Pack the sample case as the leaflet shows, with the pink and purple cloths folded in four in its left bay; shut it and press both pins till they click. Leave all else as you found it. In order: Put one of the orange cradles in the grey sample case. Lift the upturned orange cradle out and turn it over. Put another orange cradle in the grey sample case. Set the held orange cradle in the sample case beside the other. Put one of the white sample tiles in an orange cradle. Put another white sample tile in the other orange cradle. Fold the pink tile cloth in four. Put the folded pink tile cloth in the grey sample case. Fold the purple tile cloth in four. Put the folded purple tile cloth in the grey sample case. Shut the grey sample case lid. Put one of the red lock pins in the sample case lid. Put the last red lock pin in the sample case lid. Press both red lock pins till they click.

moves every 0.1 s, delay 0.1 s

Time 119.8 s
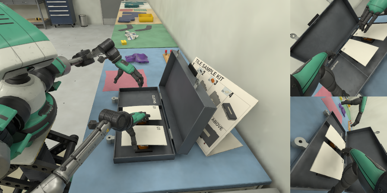C536 R493633368537593498516495599096t515474616i521619616m504619618r488620613l472616593e429594274 L475618444500600501403500526096t515525616i521381616m504381618r488380614l472384593e402608508

R495490486503517506500
R495490485503517506500
R495490485503517506500
R496491485503517507500
R495490486504517507500
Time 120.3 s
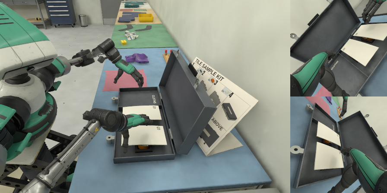C536 R489628360526597495547492588096t515474616i521619616m504619618r488620613l472616593e423593270 L475618444500600501403500526096t515525616i521381616m504381618r488380614l472384593e402608508

R495490485504517506500
R495490485503517506500
R496491485503517507500
R496490485503517507500
R496490485503518506500
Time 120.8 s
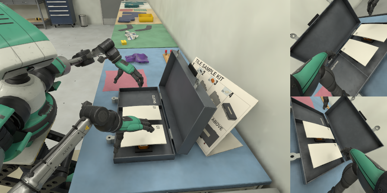C536 R487623352512599496573494568096t515474616i521619616m504619618r488620613l472616593e419592267 L475618444500600501403500526096t515525616i521381616m504381618r488380614l472384593e402608508

R495491485503517506500
R496492487503515505500
R497493489503512504500
R498496494501507503500
hold
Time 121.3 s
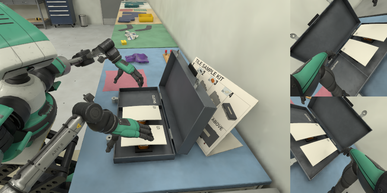C536 R484618345501600500590499543096t515474616i521619616m504619618r488620613l472616593e416591265 L475618444500600501403500526096t515525616i521381616m504381618r488380614l472384593e402608508

hold
hold
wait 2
Lt500499501i500501502m500501500
Lt501496504i500506505m500504503r500502501l499500500
Lt500491506i500511507m500508505r500506504l500503503
